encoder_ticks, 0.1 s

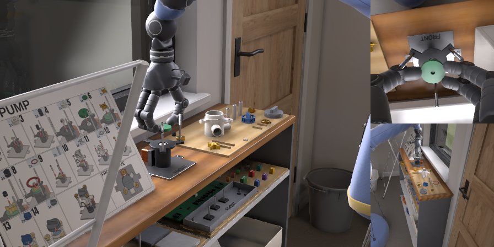R joints 120 1 -108 101 -67 26 109, 640 205 968, 0 0 -100, 14 99 0, 34, tips 0 -29 159, 15 27 160, -15 28 160. Torso joints 578. Camera -175 1274 1427, 54 -78 -32, -82 -57 0
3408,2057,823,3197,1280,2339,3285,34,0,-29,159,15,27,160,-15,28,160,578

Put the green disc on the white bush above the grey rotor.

3406,2055,819,3198,1285,2336,3287,19,0,-25,158,15,24,159,-15,24,159,579
